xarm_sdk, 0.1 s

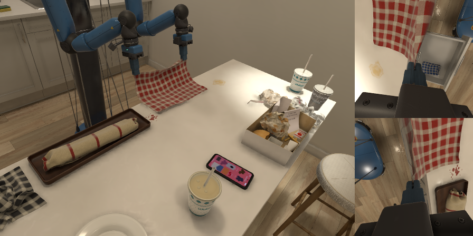R 432 -36 1045, 22 0 -98, 98 -1 22, 2. L 455 271 1042, 23 -1 -97, -97 1 -23, 3. Base. Camera 1194 -635 1560, -49 61 -63, 73 68 9
right.set_servo_cartesian([432.0, -36.4, 1044.6, 167.4, 0.0, 89.3])
right.set_gripper_position(17)
left.set_servo_cartesian([455.4, 271.3, 1042.3, -166.8, -0.3, -90.4])
left.set_gripper_position(25)
base.move(0.0, 0.0, 0.0)

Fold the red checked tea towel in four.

right.set_servo_cartesian([419.4, -36.6, 1043.3, 167.7, 0.0, 89.3])
right.set_gripper_position(33)
left.set_servo_cartesian([443.6, 271.7, 1041.0, -167.3, -0.2, -90.4])
left.set_gripper_position(34)
base.move(0.2, 0.0, 0.0)
